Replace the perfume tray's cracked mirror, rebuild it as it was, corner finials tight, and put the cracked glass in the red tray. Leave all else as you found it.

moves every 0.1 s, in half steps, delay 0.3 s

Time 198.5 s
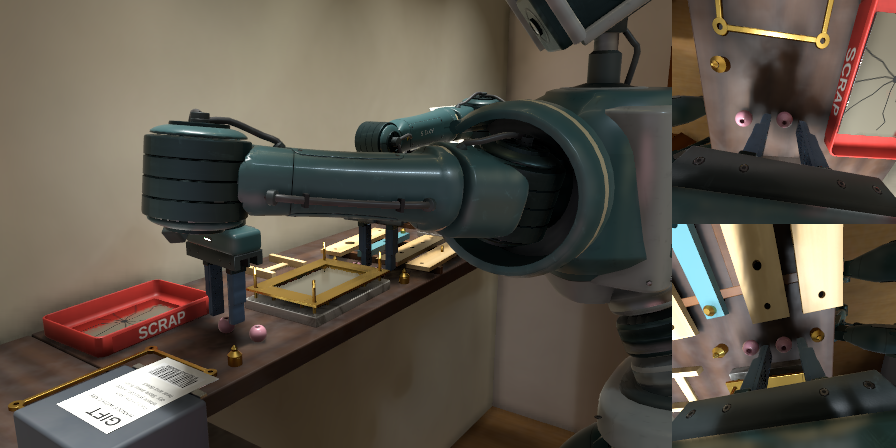C513 R521584508501600500585499447036e575524561 L465583453500600500428500570036e474522379

hold
hold
R500500500500500500464 L500500500498500500464
hold
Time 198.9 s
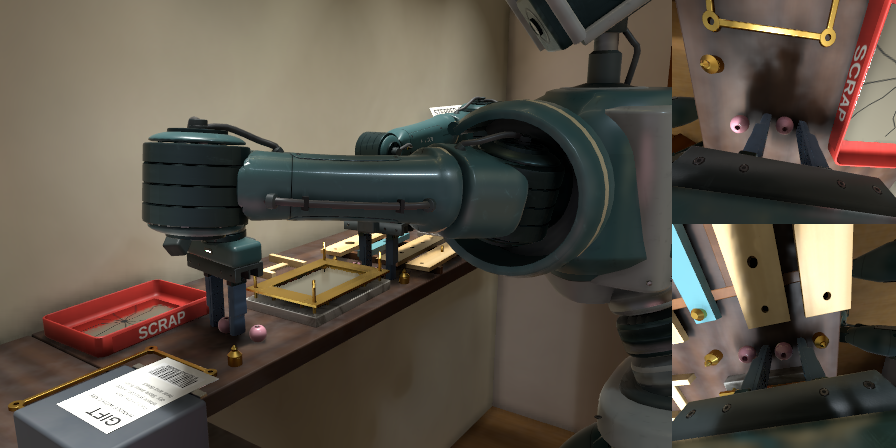C513 R521587508500600500585499447036e575525561 L465586453500600500428500570036e474523379

L500500500500500500500
hold
hold
hold
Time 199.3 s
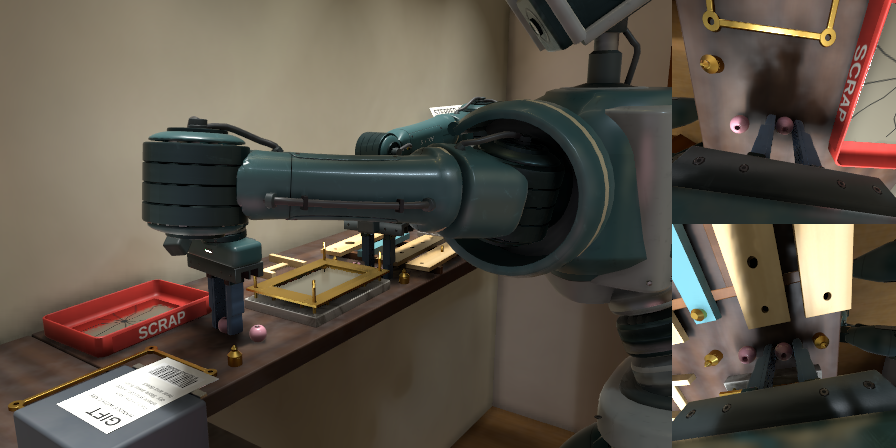C513 R521587508500600500585499447022e575525561 L465587453500600500428500570021e474523379

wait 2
R500484500 L500480500
R500466500 L500460502
R500448496e502468498 L503440510
R501442490e497462492 L507430523
R499434470 L515430549
